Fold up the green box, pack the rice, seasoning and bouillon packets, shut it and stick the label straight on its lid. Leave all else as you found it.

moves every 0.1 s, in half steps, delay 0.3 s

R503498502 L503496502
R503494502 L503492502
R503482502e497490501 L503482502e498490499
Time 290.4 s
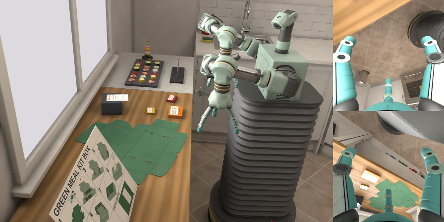C529 R582668645500600500499500400142t500418647i571541647m429541647e567610713 L560666531500600500500500600142t500582647i571459647m429459647e560629598

R501466503e497474501 L503466502e498474499
R501448503e499456502 L503448502e500456500
R503438502e502446504 L502436504e500444500
R503438502e501446503 L502436504e500446500
R503440502e499448502 L501438503e500448500
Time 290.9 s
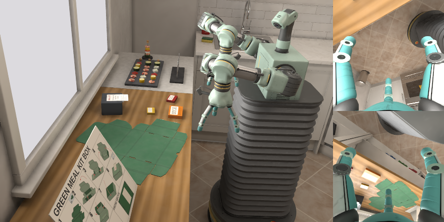C529 R582666645500600500499500400142t500418647i571541647m429541647e567608713 L560664531500600500500500600142t500582647i571459647m429459647e561626598

R501444503e497452501 L502444501e498452499
R502444501e497452501 L502444501e498452499
R502444501e499452502 L503444502e498450499
R503448502e497454501 L503446502e500454500
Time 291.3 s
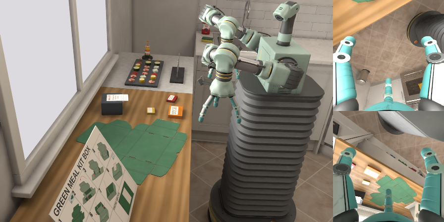C529 R582656645500600500499500400142t500418647i571541647m429541647e568598713 L560653532500600500500500600142t500582647i571459647m429459647e561616598

R503450502e496456502 L503450502e497456501
R502450504e496456502 L502448504e497456501
R502454504e495458501 L502452504e497460501
R502464504e493468500 L502464504e497470501
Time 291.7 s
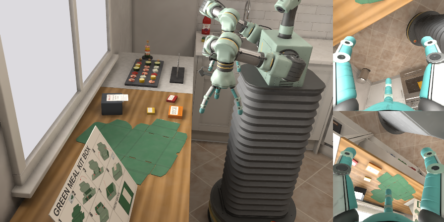C529 R582646645500600500499500400142t500418647i571541647m429541647e568589713 L560644531500600500500500600142t500582647i571459647m429459647e561607598

hold
L502492501
hold
hold
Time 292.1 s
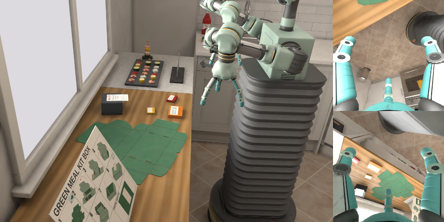C529 R582638645500600500499500400142t500418647i571541647m429541647e567581713 L560636532500600500500500600142t500582647i571459647m429459647e561599598

hold
hold
R503496502
B500504500
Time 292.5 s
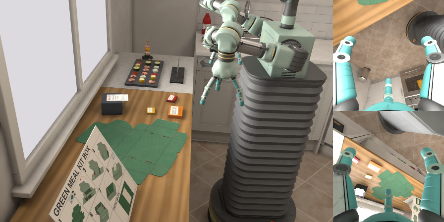C529 R582638645500600500499500400142t500418647i571541647m429541647e567580713 L560636531500600500500500600142t500582647i571459647m429459647e560598598

L502496504 B501511499
B501519498
B502527497
B503534497
B503541496
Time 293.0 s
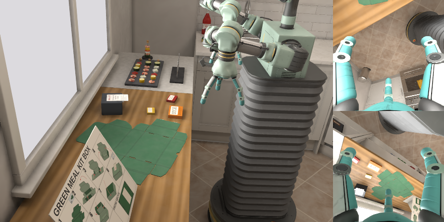C529 R582638644500600500499500400142t500418647i571541647m429541647e567580711 L560635531500600500500500600142t500582647i571459647m429459647e560598596

B503546495
B504551494
B505556494
B505560494
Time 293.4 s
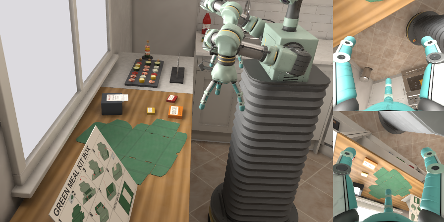C529 R581638631500600500499500400142t500418647i571541647m429541647e566580699 L558635518500600500501500600142t500582647i571459647m429459647e559598584

B504564494
B505566494
B505567493
B505567493
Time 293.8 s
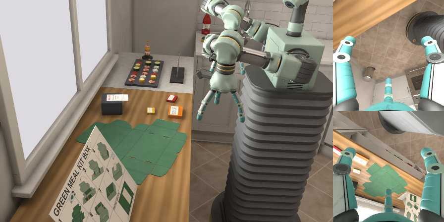C529 R579638611500600500497500400142t500418647i571541647m429541647e565580679 L554635498500600500503500600142t500582647i571459647m429459647e556598564

B505567493
B505566493
B505564493
B504560494
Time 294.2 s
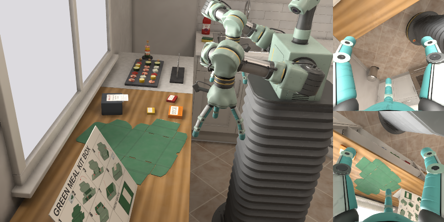C529 R576638584500600500495500400142t500418647i571541647m429541647e564580653 L549635472500600500505500600142t500582647i571459647m429459647e552598539

B504556495
B504551495
B504546495
B503540496
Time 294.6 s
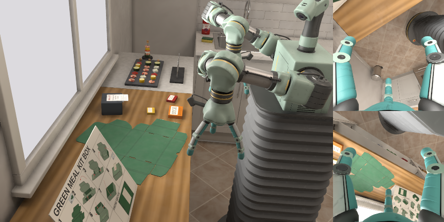C529 R572638560500600500493500400142t500418647i571541647m429541647e562580629 L543635448500600500507500600142t500582647i571459647m429459647e548598515

B502533497
B502526497
B502519498
B501511499
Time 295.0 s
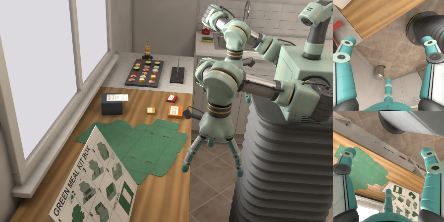C529 R569638542500600500492500400142t500418647i571541647m429541647e560580612 L539635430500600500508500600142t500582647i571459647m429459647e544598497

hold
hold
hold
hold
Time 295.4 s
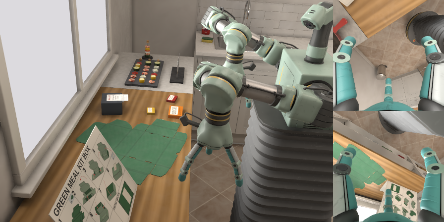C529 R568638534500600500491500400142t500418647i571541647m429541647e559580604 L537635423500600500509500600142t500582647i571459647m429459647e543598490

hold
hold
hold
hold
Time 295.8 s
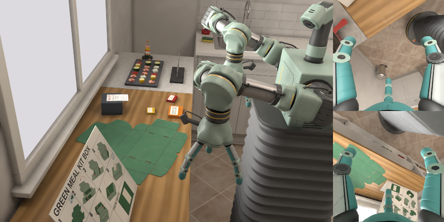C529 R568638535500600500491500400142t500418647i571541647m429541647e559580604 L537635424500600500509500600142t500582647i571459647m429459647e543598489

hold
hold
hold
hold
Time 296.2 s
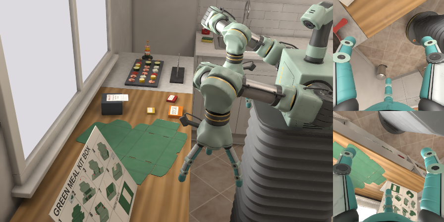C529 R568638534500600500491500400142t500418647i571541647m429541647e559580603 L537635423500600500509500600142t500582647i571459647m429459647e543598489

hold
hold
L505496499498502499500
L506494497496504500500
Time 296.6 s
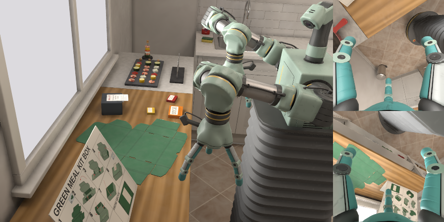C529 R568638534500600500491500400142t500418647i571541647m429541647e559580603 L537635423500600500509500600142t500582647i571459647m429459647e543598489

L508494493494508499500
L509492489493510500500
L511492485491512499500e496520495
L511490481489514498500e495524493
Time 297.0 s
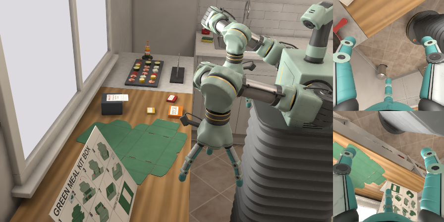C529 R568638534500600500491500400142t500418647i571541647m429541647e559580603 L537635422501600499510501600142t500582647i571459647m429459647e543598489

L513488478487516495500e494528490
L514486476485518494500e495528493
L517484475483522493500e495526488
L518482473482524492500e495532485
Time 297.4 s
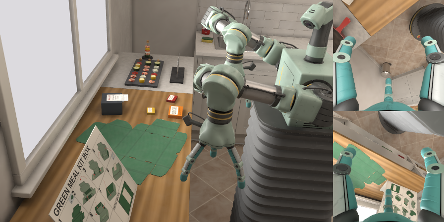C529 R568638534500600500491500400142t500418647i571541647m429541647e559580603 L538634420501600494516506599142t500582647i571459647m429459647e542600488

L519478472480528491500e495536485
L520476470478530490500e495536488
L520474470478532487500e496538484
L521470468475534483500e496542486
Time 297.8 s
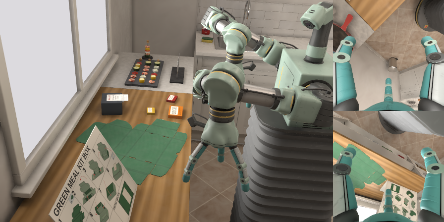C529 R568638534500600500491500400142t500418647i571541647m429541647e559580603 L541632415504599485529514595142t500582647i571459647m429459647e542604486

L518466469474536480500e497544482
L518464469472540477500e498546487
L516460472472542472500e497548485
L517456475471544467500e500552479
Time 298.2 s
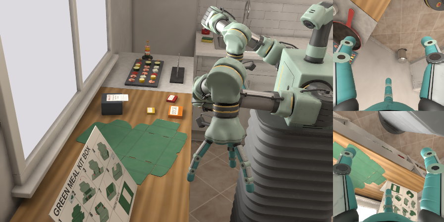C529 R568638534500600500491500400142t500418647i571541647m429541647e559580603 L543628408506595471547523585142t500582647i571459647m429459647e541610484

L515450479468544463500e501554478
L510448483469546459500e503556479
L507448488467548453500e505558480
L502444492469548447500e507560481
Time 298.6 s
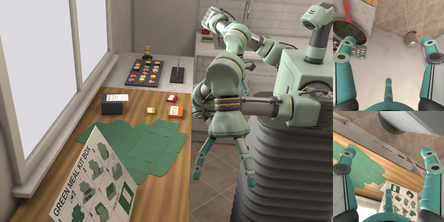C529 R568638534500600500491500400142t500418647i571541647m429541647e559580603 L546622402511587453570526566142t500582647i571459647m429459647e541618481

L498442499467548441500e508558482
L492440507467548437500e511564477
L485440514467548430500e514566476
L478442522467548423500e518570473
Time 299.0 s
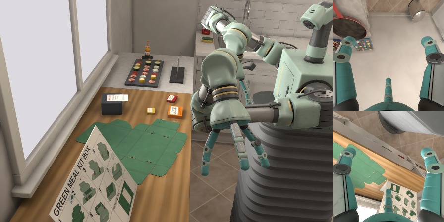C529 R568638534500600500491500400142t500418647i571541647m429541647e559580603 L547613399517572433591514538142t500582647i571459647m429459647e541627478

L470444531464546414500e521572473
L466446543461540408500e525576468
L460452553456532405500e531580463
L457460561450522408500e539582453
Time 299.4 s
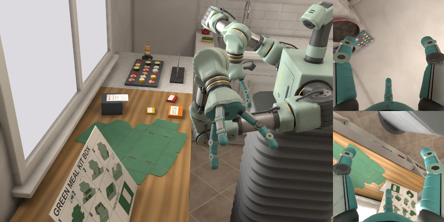C529 R568638534500600500491500400142t500418647i571541647m429541647e559580603 L544602400519549415597480510142t500582647i571459647m429459647e543637473

L459470566444510417500e549582440
L467480569435498432500e558580425
L477490568424488451500e570574404
L490498568409484473500e583566386
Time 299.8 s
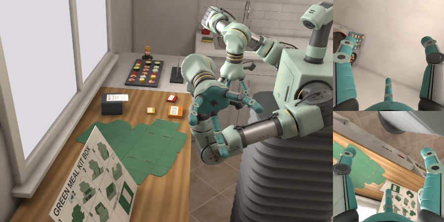C529 R568638534500600500491500400142t500418647i571541647m429541647e559580603 L537593407518514403573432503142t500582647i571459647m429459647e548651467

L504504569399486490500e593550373
L515508574392494499500e600532368
L522512582387502499500e603514370
L526516594383510494500e608496375
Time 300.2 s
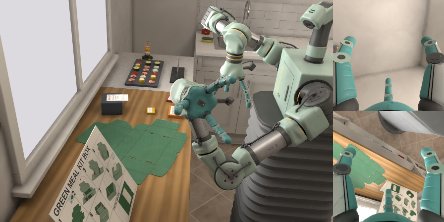C529 R568638534500600500491500400142t500418647i571541647m429541647e559580603 L532589419519465408546421540142t500582647i571459647m429459647e559664452

L527526608383514487500e609480381
L525540624381516477500e608462387
L517560637380512464500e601446395
L501574642386506457500e587438410
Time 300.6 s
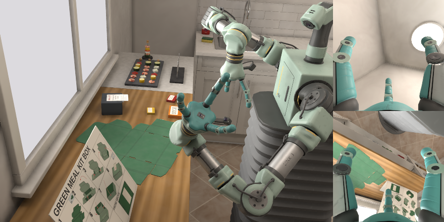C529 R568638534500600500491500400142t500418647i571541647m429541647e559580603 L535590434520416450546462581142t500582647i571459647m429459647e577668429

L482578631401496456500e562440434
L461568610420484458500e535452460
L441554588435476464500e513466478
L429540574448470470500
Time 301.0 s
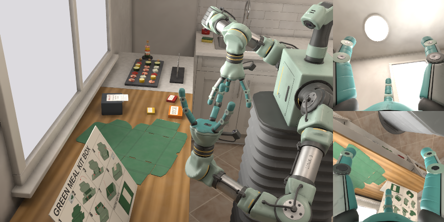C529 R568638534500600500491500400142t500418647i571541647m429541647e559580604 L537599458501401517551515585142t500582647i571459647m429459647e596660409

L421530563455468474500
L418522557461466475500
L419518552463468476500
L422518554464472479500
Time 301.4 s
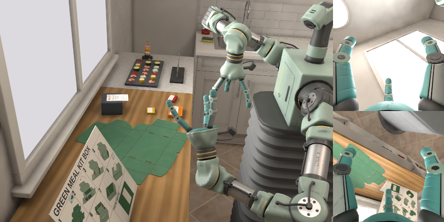C529 R568638534500600500491500400142t500418647i571541647m429541647e559580604 L528612476475420555549539578142t500582647i571459647m429459647e600654404

L428520553462476478500
L435522552461478480500
L442528552460482477500
L452530551459486479500
